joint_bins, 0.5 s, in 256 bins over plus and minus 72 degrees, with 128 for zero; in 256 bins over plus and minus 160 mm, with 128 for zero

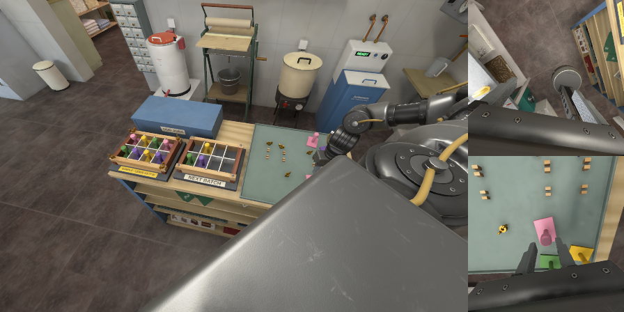R joints 88 98 -127 113 -53 -14 -42, 218 -584 961, 0 0 -100, -62 -79 0, 37. L joints -15 134 20 108 -74 39 127, 415 480 1359, 0 0 -100, 0 -100 0, 110. Torso joints 918. Base. Head -36 53. Camera 112 -45 1606, 49 -36 -80, -59 -81 0

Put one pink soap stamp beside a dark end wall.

125 126 128 127 131 128 128 85 127 128 128 127 128 128 128 255 128 128 128 128 128 128
